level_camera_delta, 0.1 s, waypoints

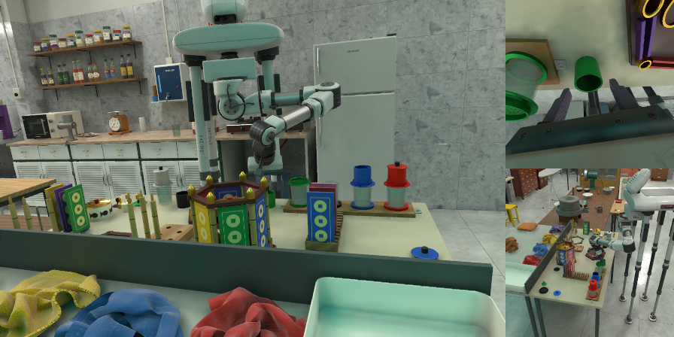R 23 346 1135, 1 91 41, -100 0 3, 71. Base. Camera 416, -2 24 97, 100 8 0

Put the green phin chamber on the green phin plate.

R500526500500500500476 B500500500
